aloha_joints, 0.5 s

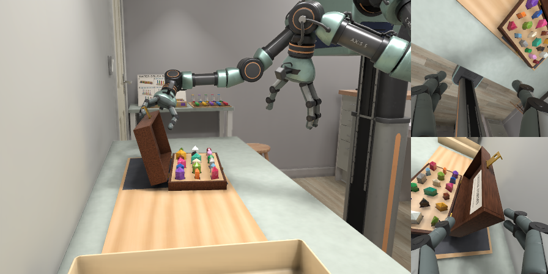R joints 41 4 46 59 -72 -23, 694 -92 156, 32 78 -54, 90 -6 44, 88, tips 0 -53 146, 12 51 147, -12 52 146. L joints 0 48 130 69 -107 157, 364 282 226, 0 -26 -97, 50 -84 22, 118, tips 0 68 146, 12 -67 147, -12 -67 147. Torso joints 799. Base. Camera 725 1083 348, -17 -96 -21, -99 17 0
[-0.001, 0.836, 2.269, 1.196, -1.866, 2.735, 0.94, 0.000, 0.068, 0.146, 0.012, -0.067, 0.147, -0.012, -0.067, 0.147, 0.722, 0.067, 0.806, 1.035, -1.261, -0.395, 0.69, 0.000, -0.053, 0.146, 0.012, 0.051, 0.147, -0.012, 0.052, 0.146, 0.799, 0.000, 0.000, 0.000]

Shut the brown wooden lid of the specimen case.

[-0.003, 0.840, 2.270, 1.200, -1.861, 2.736, 0.83, 0.000, 0.062, 0.146, 0.012, -0.059, 0.147, -0.012, -0.059, 0.147, 0.630, 0.051, 0.946, 1.057, -1.283, -0.504, 0.70, 0.000, -0.053, 0.146, 0.012, 0.052, 0.147, -0.012, 0.052, 0.146, 0.799, 0.000, 0.000, 0.000]
